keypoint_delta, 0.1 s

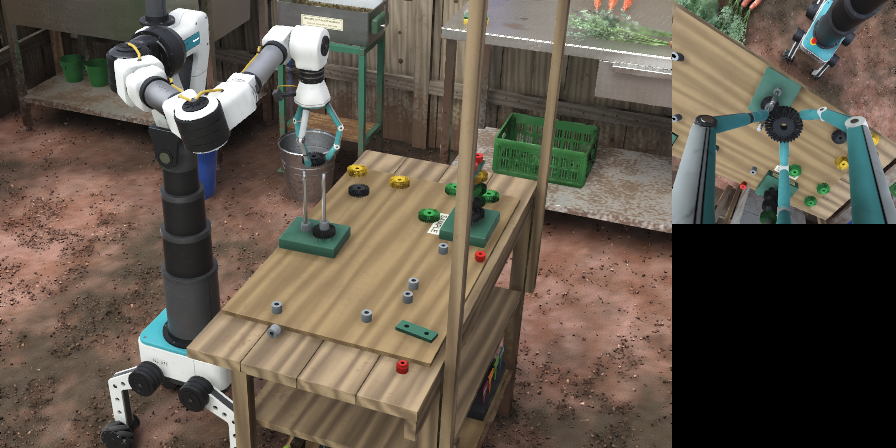R -58 1055 2119, 1 100 0, 38 0 93, 52, tips 0 -32 198, 28 16 199, -28 16 198. Base. Camera 1290, 0 51 86, 100 0 0

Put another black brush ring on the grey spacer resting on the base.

R479504478505500513492501486t500522495i472483491m527482491 B500500500
